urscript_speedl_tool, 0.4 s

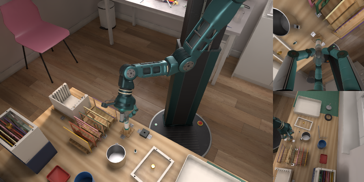R -55 812 539, 0 100 0, 27 0 96, 24, tips 0 -19 151, 18 10 152, -18 10 152. Base. Camera 959, 0 76 65, 100 0 0

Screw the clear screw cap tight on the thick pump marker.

speedl(in_tool([0.000, -0.002, 0.000, 0.01, -0.01, 1.28]), a=5)
rq_move(240)
set_thumb([0.000, 0.000, 0.000])
set_index([0.000, 0.000, 0.000])
set_middle([0.000, 0.000, 0.000])
set_base([0.000, 0.000, 0.000])
